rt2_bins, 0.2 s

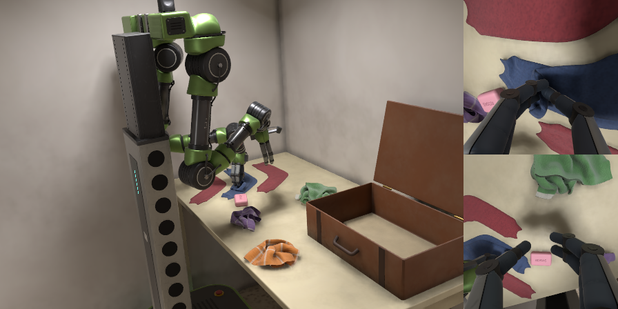R 348 -97 191, 17 1 -98, -30 -95 -6, 30, tips 0 -24 145, 12 23 146, -12 23 146. L 292 105 32, -29 -24 -93, 72 59 -37, 0, tips 0 9 144, 12 3 145, -12 -5 147. Base. Camera -497 -1692 815, 38 87 -31, 90 -42 -9

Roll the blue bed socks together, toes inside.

0 128 128 128 128 128 128 194 128 128 128 128 128 128 128 128 128 128 129 128 128 128 128 255 128 128 128 128 127 128 128 127 128 128 128 128
